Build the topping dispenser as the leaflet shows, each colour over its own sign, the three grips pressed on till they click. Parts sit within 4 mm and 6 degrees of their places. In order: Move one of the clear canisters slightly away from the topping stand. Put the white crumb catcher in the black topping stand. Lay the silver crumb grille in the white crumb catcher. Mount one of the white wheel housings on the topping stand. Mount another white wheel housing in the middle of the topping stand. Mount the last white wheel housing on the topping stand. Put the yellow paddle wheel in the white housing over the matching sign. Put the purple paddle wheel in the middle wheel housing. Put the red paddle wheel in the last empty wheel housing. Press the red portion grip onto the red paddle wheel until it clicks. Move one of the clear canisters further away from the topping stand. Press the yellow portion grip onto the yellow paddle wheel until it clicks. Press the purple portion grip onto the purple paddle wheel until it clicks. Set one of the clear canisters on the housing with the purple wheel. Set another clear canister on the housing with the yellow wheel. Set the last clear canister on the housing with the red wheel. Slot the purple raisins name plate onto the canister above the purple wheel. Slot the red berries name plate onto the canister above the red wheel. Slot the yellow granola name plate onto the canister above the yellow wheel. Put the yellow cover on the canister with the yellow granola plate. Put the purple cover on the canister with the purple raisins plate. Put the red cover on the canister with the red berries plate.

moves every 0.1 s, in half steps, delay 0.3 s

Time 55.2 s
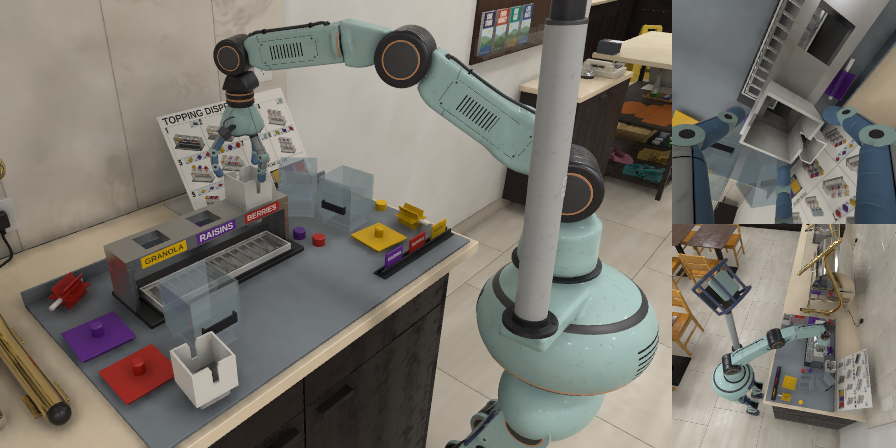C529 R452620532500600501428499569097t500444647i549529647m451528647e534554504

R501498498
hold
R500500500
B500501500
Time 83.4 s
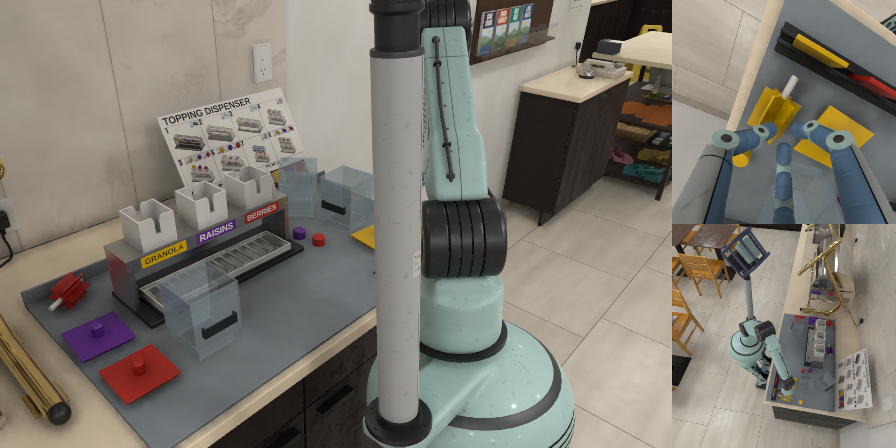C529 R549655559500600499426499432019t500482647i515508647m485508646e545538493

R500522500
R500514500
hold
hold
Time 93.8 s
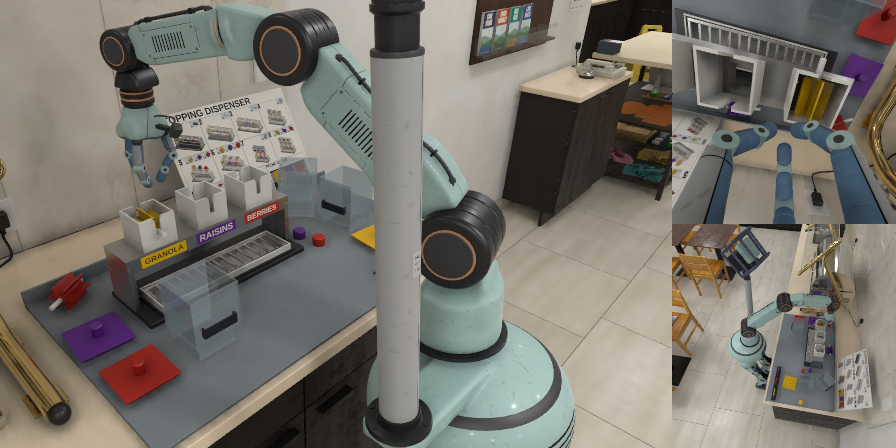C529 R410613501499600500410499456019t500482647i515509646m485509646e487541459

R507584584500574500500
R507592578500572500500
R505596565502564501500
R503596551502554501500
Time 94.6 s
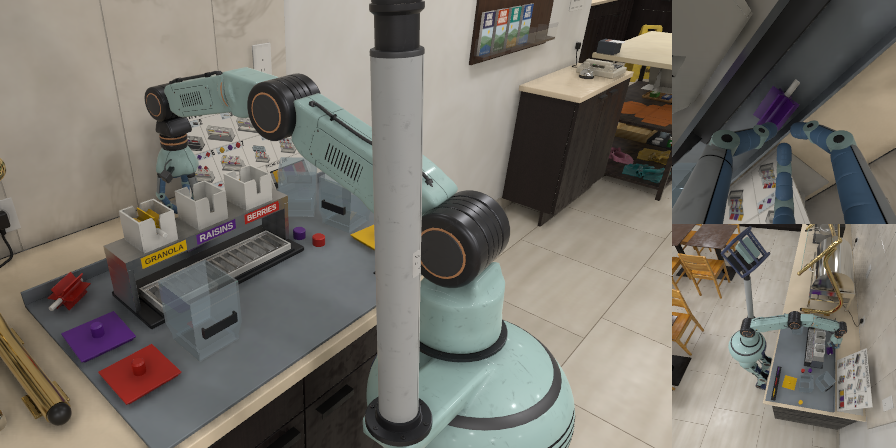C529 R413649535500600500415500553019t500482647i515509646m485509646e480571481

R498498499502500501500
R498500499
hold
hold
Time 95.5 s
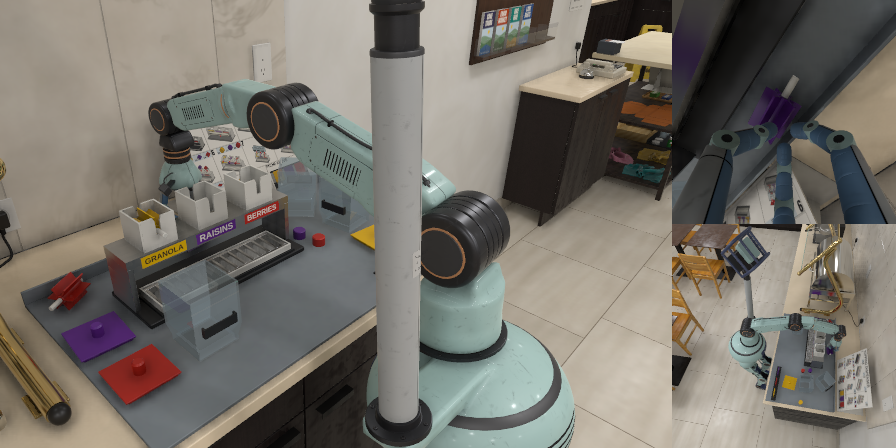C529 R413655536500600500419500559019t500482647i515509646m485509646e479575482

R500512500
R500504500
hold
hold
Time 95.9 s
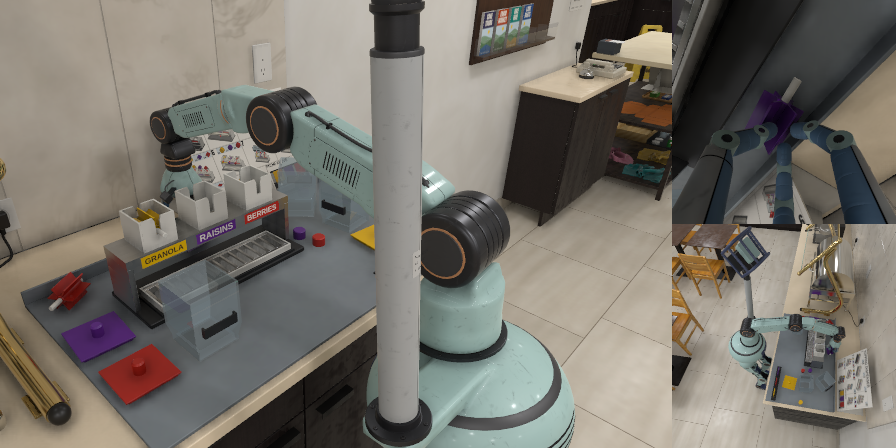C529 R413660536500600500419500559019t500482647i515509646m485509646e479577483

Rt500506500i496498500m504497500
hold
Rt500506500i496498500
Rt500504500i496497500m505497500
Rt500500499i496497500
Rt500500499i495497500m505497500
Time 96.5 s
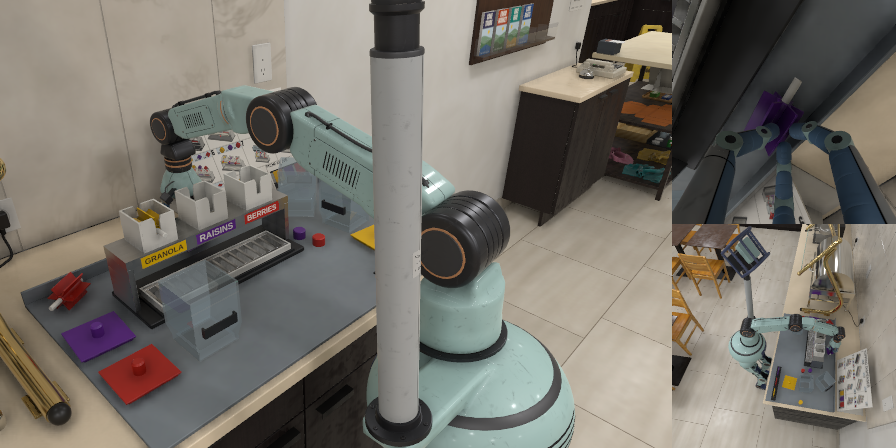C529 R413660536500600500419500559013t500486647i513507647m487507647e479577483

Ri494496499m506496499
Ri494496499m506496499
Rt500507497i492495495m508495495
hold
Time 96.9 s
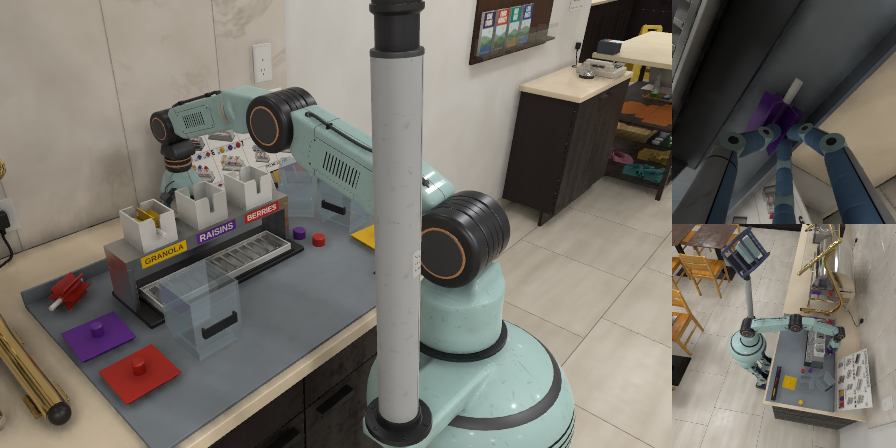C529 R413660536500600500419500559007t500487647i509506648m491506648e479577483

Rt500508497i492495495m508495495
hold
hold
R500466500499498502500t500507497
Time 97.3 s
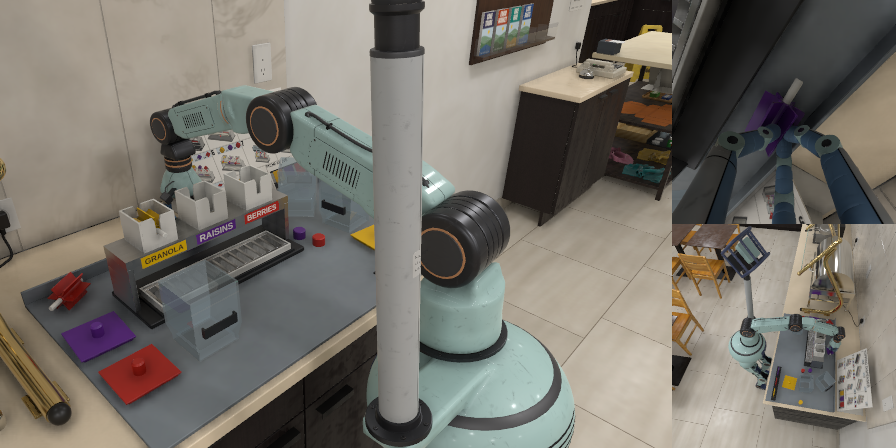C529 R413660536500600500419500559003t500487647i506504647m494504647e479577483

R500430500499492502500
R502398496502480501500t500507497i492495495m508495495
R505382491502468501500t500508496i491495494m509495494
R510374485504456502500t500509496i490494494m510494494
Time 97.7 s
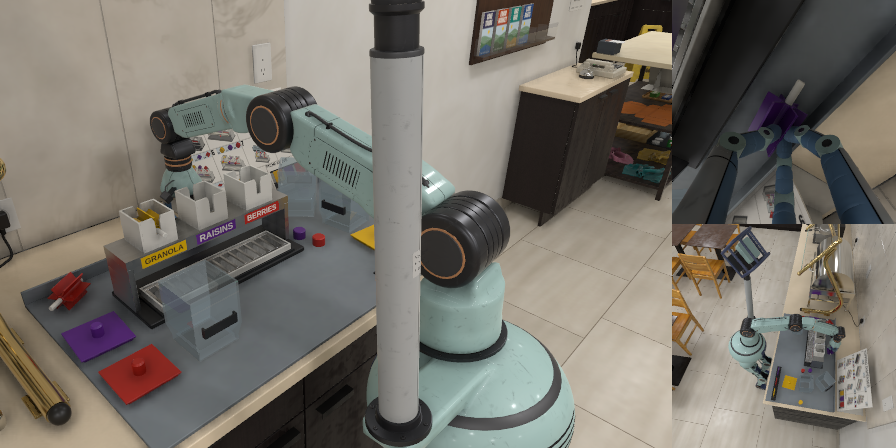C529 R413657536500600500419500558001t500488647i506504647m494504647e479576483

R514376478504450502500t500510495i489494493m511494493
R517376471504444502500t500511495i488493492m512493492
R522380466504440502500t500511494i487493491m513493491
R527380460504438500500t500512494i486492491m514492491
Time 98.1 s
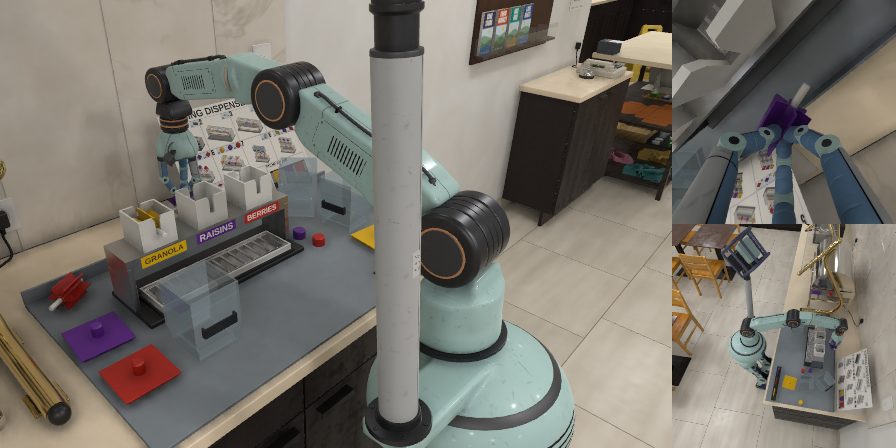C529 R414633534498600501408498538001t500488647i506503646m494503647e483563479

R528384454506438501500t500513493i485491490m515491490
R531392448507440499500t500514493i484491489m516491489
R535400444505444498500t500514492i483490488m517490488
R534432446504454497500t500515492m518490488
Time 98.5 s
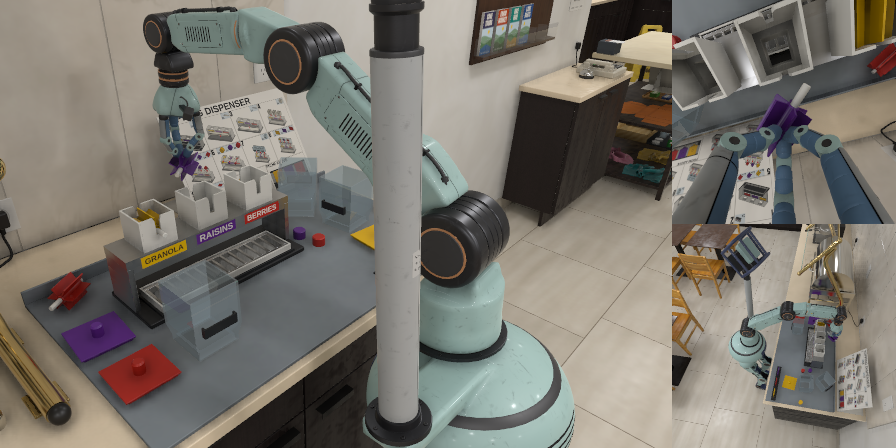C529 R419606527495600504400495495000t500489647i506503646m494503646e490546472

R531468448503464499500t500516491i481489486m519489486
R524514458503468499500
R520552470504470500500t500517490i480488484m521488484
R512586481504470500500t500518490i479488484
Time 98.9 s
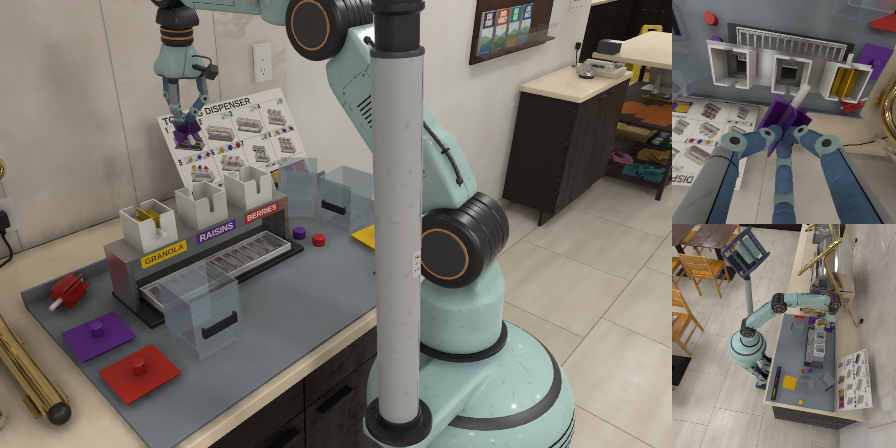C529 R426586515493600506411497455000t500489646i506503646m495503646e500532461

R505600491503470499500t500519489i478487483m522487483
R502592496503478499500i477487482m523487482
R501570498503488499500t500520488i476486481m524486481
R501536498t500521487i475486480m525486479
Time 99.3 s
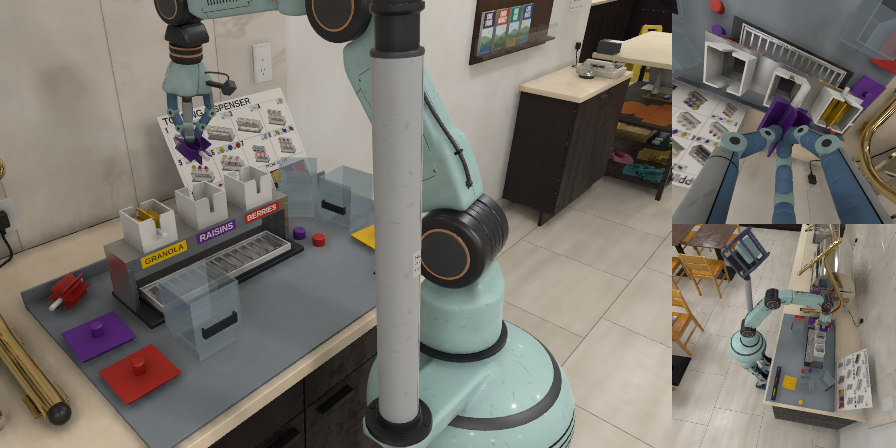C529 R430598508492599508426499433000t500490646i505503646m495503646e507525456

R500510500i475485479m526485479
Rt500522486i474485478m526485477
Rt500523486i473484477m527484477
Rt500523485i472484476m528484476
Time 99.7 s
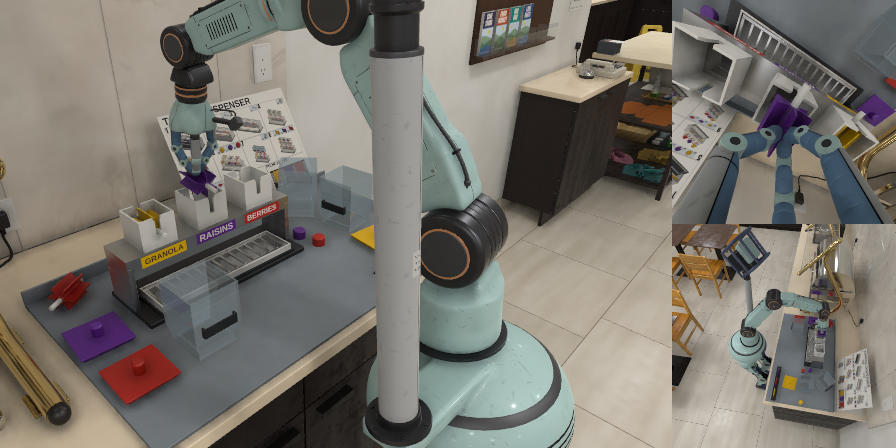C529 R430611507492599508432500427000t500490646i505503646m495503646e505526456

Rt500524484i471483474m529483474
R500500500t500525483m529483473
Ri470483472m530482472
Rt500526482i469482471m531482471
R500502500i469482470m531482470
R502506501t500527481i468481469m532481469
R502510501499500502500i467481468m533481468
R501510498t500528480m533481467
R501510498
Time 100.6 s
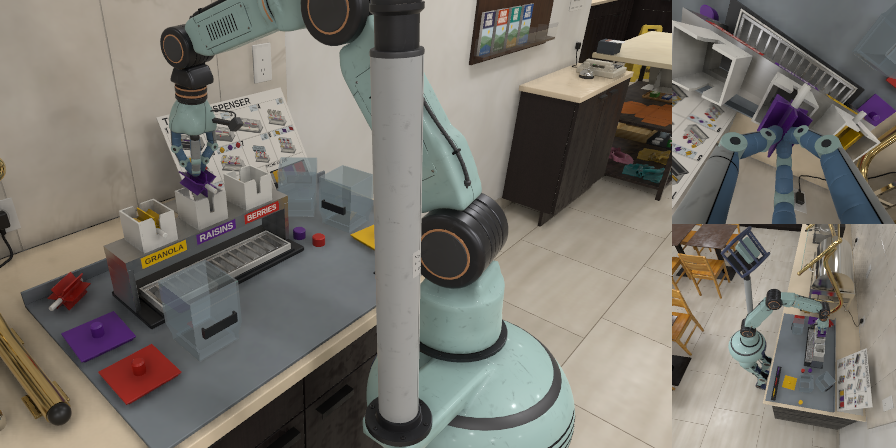C529 R430611508491599508432500427000t500490646i505503646m495503646e505526456

R502508496
R505506496499500497500
R504506497497500496500
R500510500497500496500
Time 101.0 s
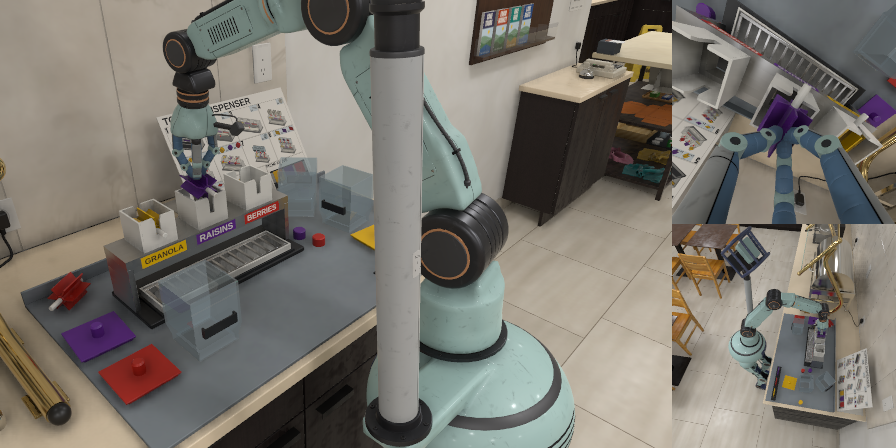C529 R431613507491599508432499427000t500491646i505503646m495503646e505526457

R499512502496500495500
R499512502
R499512502
R500510500498500499500
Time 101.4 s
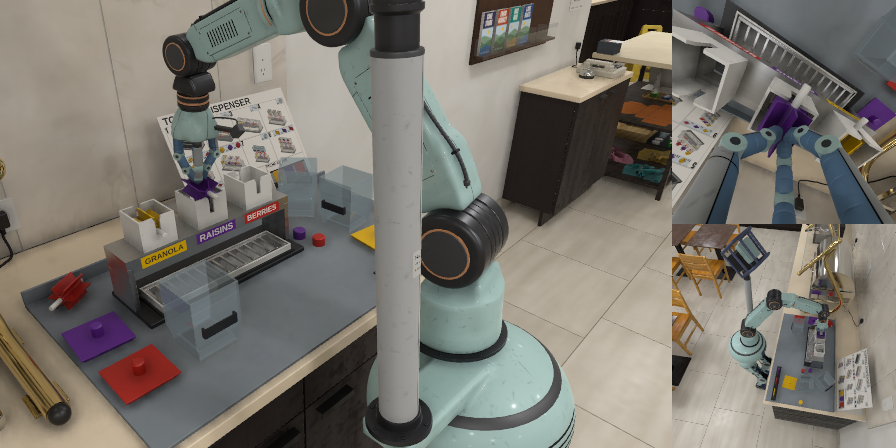C529 R431615507493600507432500427000t500491646i505503646m495503646e505527457

R500510500
R499512502499500497500
R499512502499500497500
R497512501
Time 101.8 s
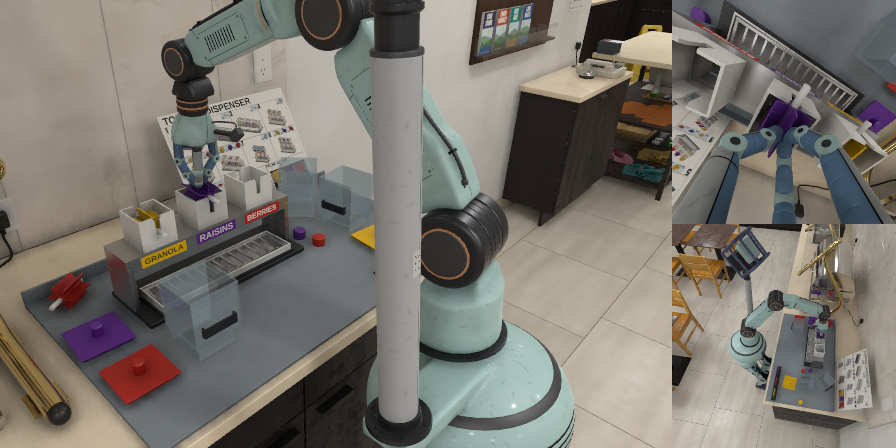C529 R431618507495600504432499427000t500491646i505503646m495503646e503529459

R497510501496500498500
R497510501496500495500
R498510504497500496500
R498512504497500496500
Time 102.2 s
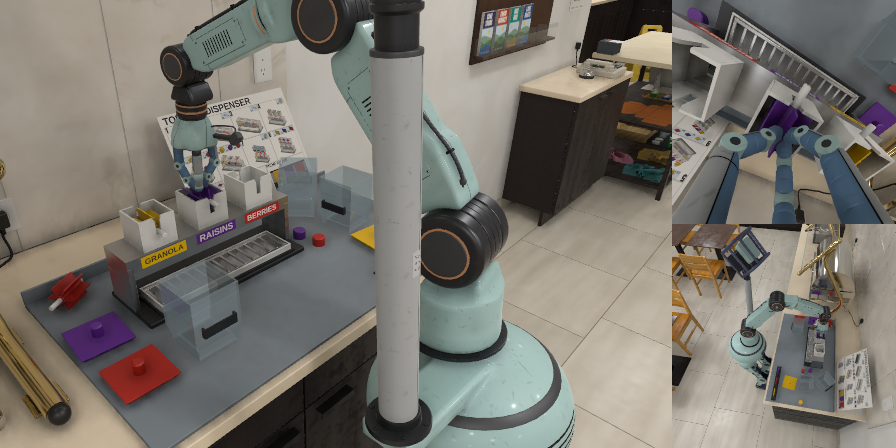C529 R431620507496600504432500427000t500491646i505503646m495503646e502530459

R499510502
R499512502498500499500
R499512502498500499500
R499512502
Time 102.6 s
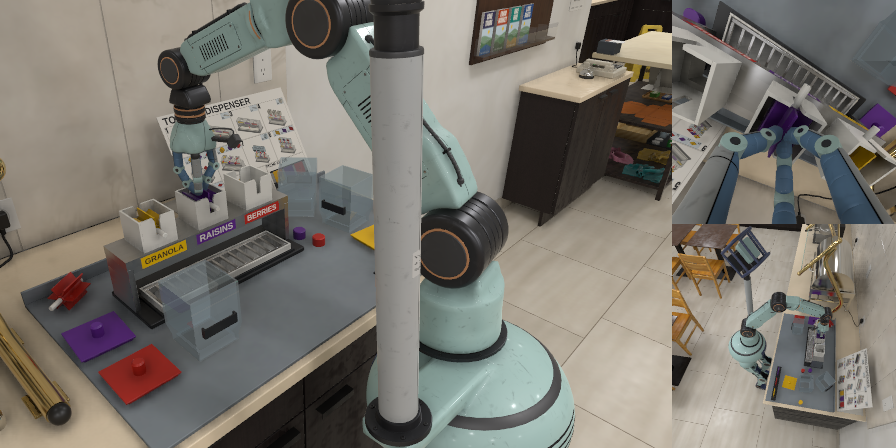C529 R430622508499600501432500427000t500491646i505503646m495503646e499532461

hold
R500502500
hold
hold
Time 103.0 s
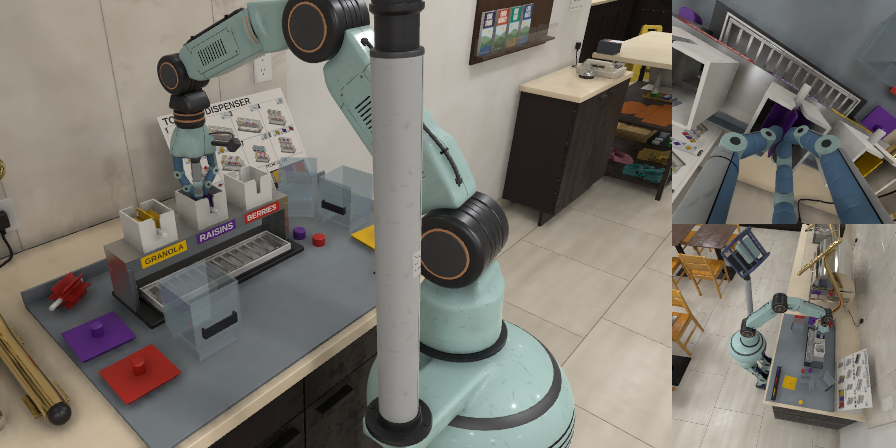C529 R430625508499600500432499427000t500491646i505503646m495503646e498534462

R498500499t500520487i475485479m525485479
R498498499t500506497i492495495m508495495
Rt500499500i501501500m499501500
R500496500t500497500i503502500m497502500
R500494500t500496500i505503500m495503500
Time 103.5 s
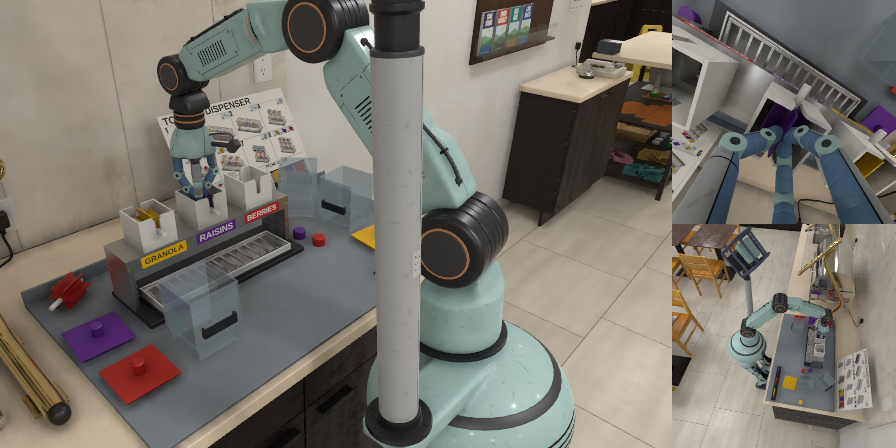C529 R430625508499600500432499427000t500490646i505503646m495503646e498534462

R500490500t500493500i507504500m493504500
R500474500t500493500i507503500m493503500
R500460500t500498500
R500454500
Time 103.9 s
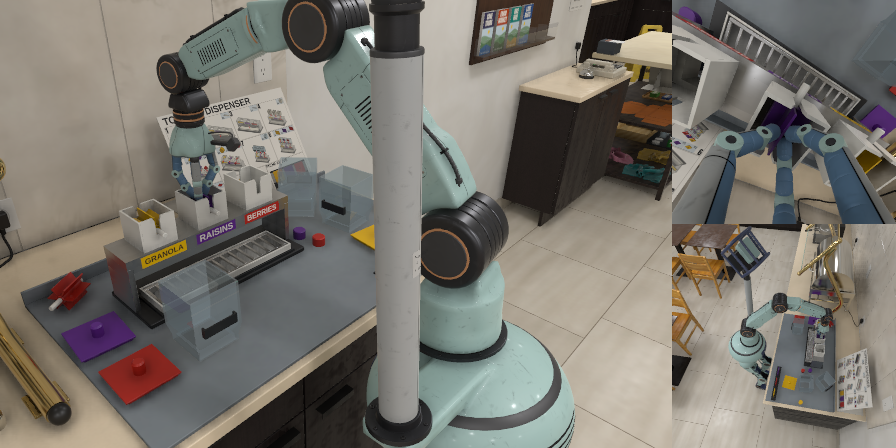C529 R430624508499600500432499427007t500486646i509506646m491506646e498534462

R500456500
R500472500
hold
hold
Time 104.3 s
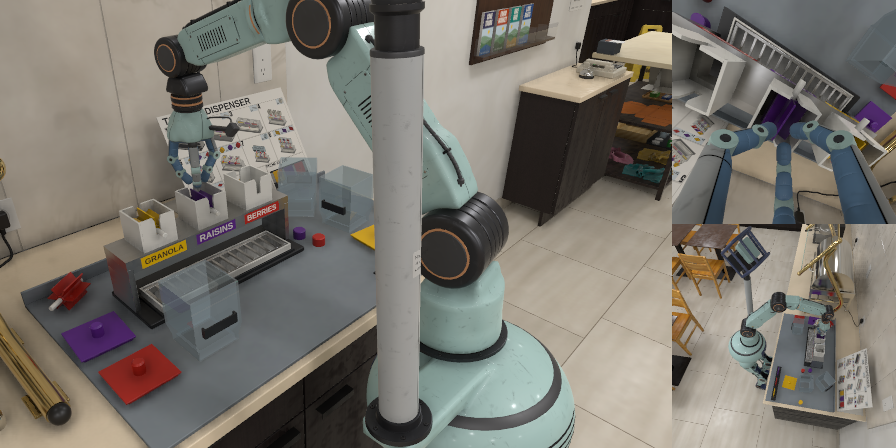C529 R430615508499600500432499427018t500482646i515508646m485508646e500532461

hold
B500501500
B499504500
B499509500
B499514500
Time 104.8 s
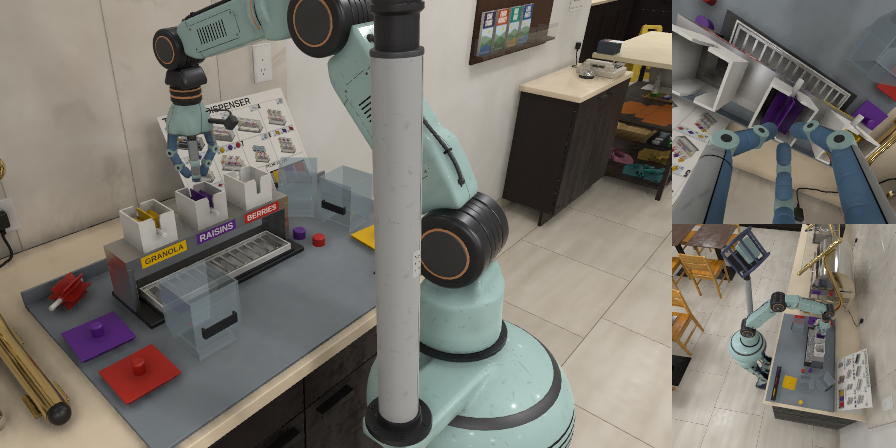C529 R430613508499600500432499427018t500483646i515508646m485508646e500531461

B498519500
B497523500
B497527500
B497530500
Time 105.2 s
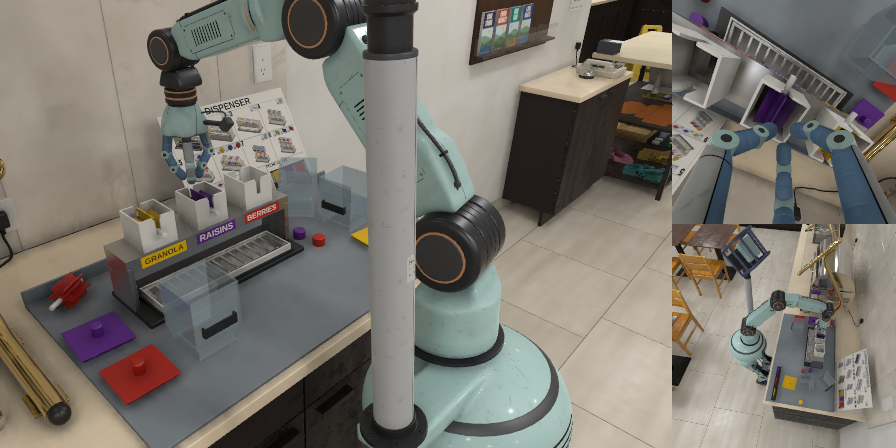C529 R427613505499600500432499427018t500483646i515508646m485508646e498531458

B496532500
B496534501
B496536501
B495538500
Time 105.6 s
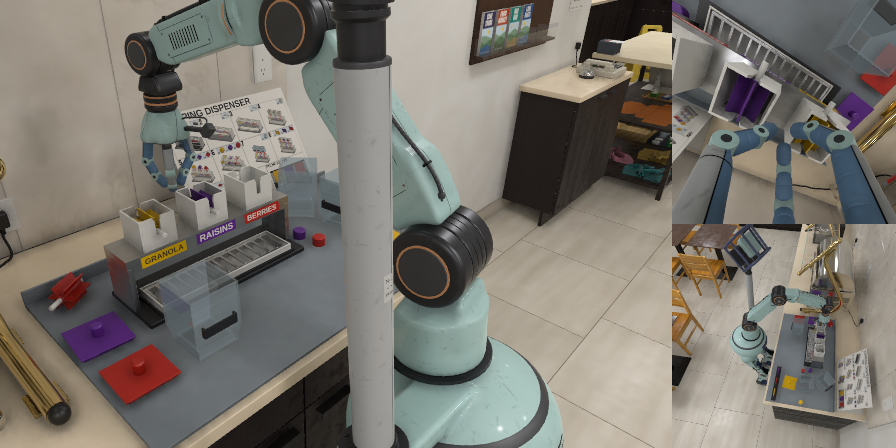C529 R419613493499600500432499427018t500483646i515508646m485508646e489531446

B495538500
B496536500
B496535500
B496534500
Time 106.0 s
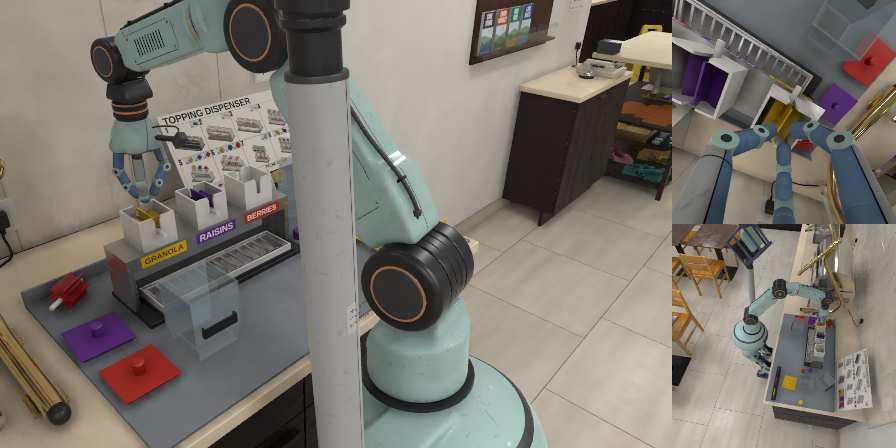C529 R410613482499600500432499427018t500483646i515508646m485508646e481531436

B496532500
B497529500
B497526500
R501500503 B497522501
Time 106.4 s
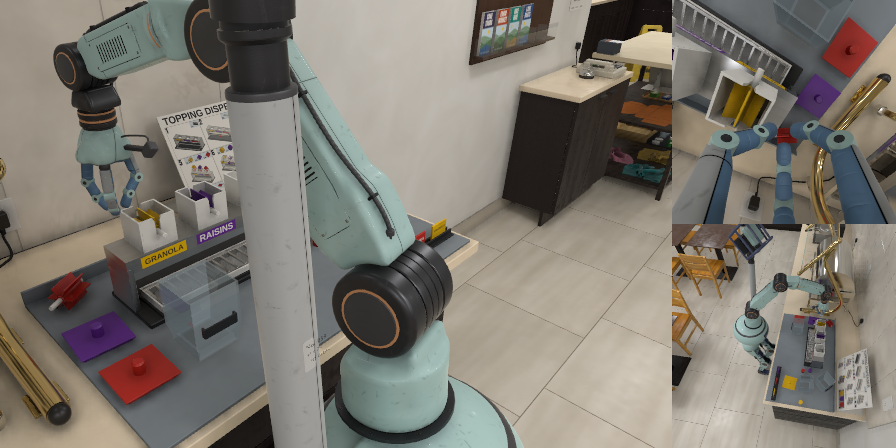C529 R401613470499600500432499427018t500483646i515508646m485508646e472531424

B498518501
B499514500
B499509500
hold
